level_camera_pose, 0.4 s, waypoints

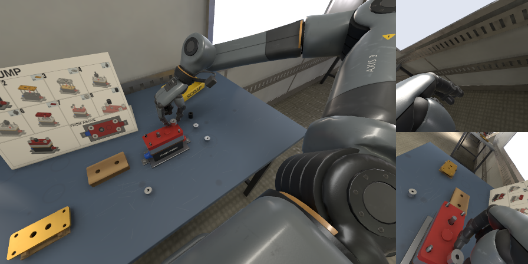R -87 346 368, 0 100 -1, -92 0 -40, 10, tips 17 28 124, 25 65 125, 6 44 75, -13 40 67. L -620 274 -150, -1 100 0, 97 1 -23, 96, tips 17 13 122, 29 -106 123, 6 -107 125, -18 -107 121. Base. Camera 1285, 0 74 67, 100 0 0
R478586342500600499408500460010t500500500i500500500m500500500r500500500 L345568212499600500597501477096t500500500i500500500m500500500r500500500 B500500500

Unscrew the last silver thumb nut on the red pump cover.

R478586342500600500413500451000t501514496i499489497m500500497r500500497
